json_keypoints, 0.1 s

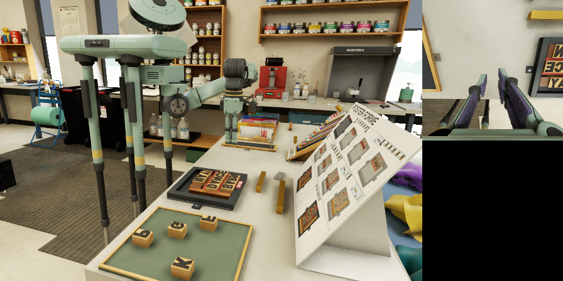R 545 -192 98, 1 0 -100, 0 -100 0, 23. Base. Camera 750 -1104 365, -29 91 -29, 95 31 2
{"arm": {"points": [544.0, -192.1, 218.2, 544.6, -170.6, 98.3, 544.6, -213.4, 98.2]}, "base": [0.0, 0.0, 0.000]}

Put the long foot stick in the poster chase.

{"arm": {"points": [552.9, -163.7, 228.6, 555.2, -139.3, 108.7, 551.8, -187.8, 108.6]}}
